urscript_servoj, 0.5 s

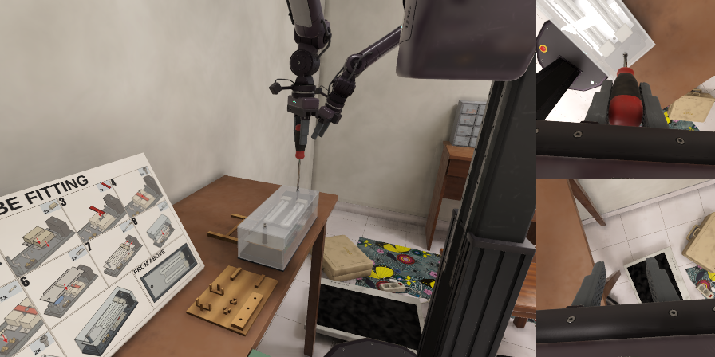R joints 76 105 -115 121 -31 -27 -69, 345 -463 203, 39 -14 -91, -34 -94 0, 46. L joints 101 -15 -115 87 -62 12 48, 359 -135 256, 0 0 -100, 58 -82 0, 29. Torso joints 918. Base. Camera 216 727 454, 25 -90 -35, -96 -27 2
servoj([1.3299, 1.8346, -2.0018, 2.1171, -0.5343, -0.4661, -1.1963]) # right
rq_move(149) # right
servoj([1.7637, -0.2675, -2.0124, 1.5191, -1.0850, 0.2073, 0.8401]) # left
rq_move(187) # left
set_torso([0.918])
set_base([0.000, 0.000, 0.0000])

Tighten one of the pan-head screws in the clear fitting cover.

servoj([1.3334, 1.8410, -1.9942, 2.1235, -0.5466, -0.4656, -1.1935]) # right
servoj([1.8057, -0.2859, -2.0444, 1.5360, -1.0365, 0.2359, -0.1640]) # left
rq_move(209) # left
set_torso([0.915])
set_base([0.000, 0.000, -0.0001])
